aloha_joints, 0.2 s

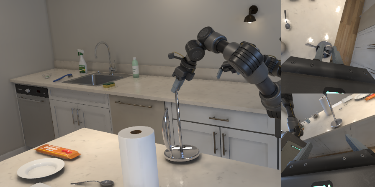R joints 91 34 -54 104 -56 35 -79, 471 -24 1212, -18 91 -37, 97 9 -23, 110. L joints 1 131 28 104 -71 29 -46, 466 483 1253, 53 3 -85, 7 -100 1, 26. Torso joints 664. Camera -540 1865 1670, 64 -73 -24, -76 -64 -9
[0.011, 2.287, 0.485, 1.824, -1.247, 0.501, -0.808, 0.24, 1.594, 0.594, -0.936, 1.821, -0.974, 0.604, -1.371, 1.00, 0.664]

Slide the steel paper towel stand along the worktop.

[0.113, 2.285, 0.428, 1.899, -1.246, 0.527, -0.783, 0.00, 1.593, 0.596, -0.934, 1.824, -0.974, 0.604, -1.370, 1.00, 0.664]
